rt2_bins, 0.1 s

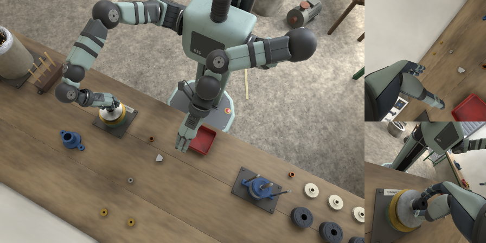R 518 -243 118, 0 0 -100, -70 72 1, 37, tips 12 15 105, 20 64 105, 5 64 106, -8 34 55. L 519 104 244, 0 0 -100, -100 0 0, 81, tips 13 10 103, 18 -89 104, 3 -89 105, -11 -90 102. Base. Camera 765 198 994, -35 -16 -92, -47 88 3

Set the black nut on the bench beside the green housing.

0 129 128 129 128 128 88 140 128 128 128 128 128 128 128 128 128 128 128 128 128 128 128 128 128 128 0 128 128 128 128 128 128 128 128 128 128 128 128 128 128 128
